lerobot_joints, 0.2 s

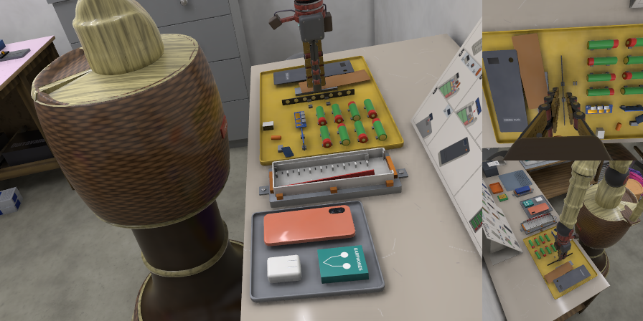R joints -23 19 37 111 0 13 18, 416 162 816, 0 0 -100, 7 -100 0, 15. Torso joints 255. Camera 435 -822 1314, -20 79 -58, 98 11 -19
{"j1.pos": -22.6, "j2.pos": 19.1, "j3.pos": 36.8, "j4.pos": 111.1, "j5.pos": 0.1, "j6.pos": 12.8, "j7.pos": 18.3, "grip.pos": 11, "t1.pos": 255.2}

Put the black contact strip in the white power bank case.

{"j1.pos": -22.5, "j2.pos": 20.8, "j3.pos": 37.7, "j4.pos": 110.1, "j5.pos": 0.0, "j6.pos": 11.3, "j7.pos": 18.0, "grip.pos": 11, "t1.pos": 255.2}
